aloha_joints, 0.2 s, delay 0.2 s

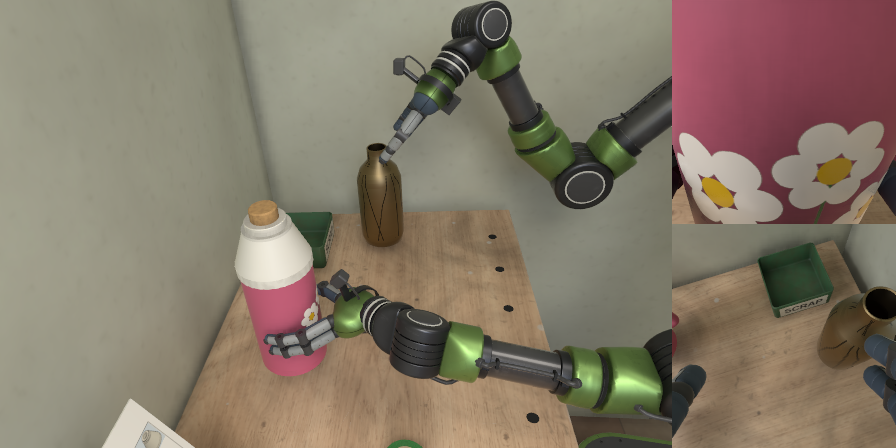R joints -8 37 116 32 -105 113, 666 -98 310, 60 -5 -80, -10 -100 -1, 109, tips 0 -64 146, 12 62 147, -12 63 147. L joints 4 19 84 67 -46 31, 803 195 130, 98 4 -18, 4 -100 0, 104, tips 0 59 145, 12 -62 146, -12 -62 146. Torso joints 618. Camera 507 735 686, 28 -79 -54, -96 -26 -11
[0.071, 0.324, 1.458, 1.168, -0.806, 0.547, 0.82, 0.000, 0.059, 0.145, 0.012, -0.062, 0.146, -0.012, -0.062, 0.146, -0.144, 0.642, 2.026, 0.566, -1.838, 1.965, 0.87, 0.000, -0.064, 0.146, 0.012, 0.062, 0.147, -0.012, 0.063, 0.147, 0.618]

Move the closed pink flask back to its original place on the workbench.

[0.072, 0.578, 0.991, 1.396, -0.809, 0.236, 0.70, 0.000, 0.011, 0.141, 0.012, -0.025, 0.146, -0.012, -0.027, 0.146, 0.046, 0.494, 2.140, 0.618, -1.725, 1.786, 0.87, 0.000, -0.064, 0.146, 0.012, 0.062, 0.147, -0.012, 0.062, 0.146, 0.618]
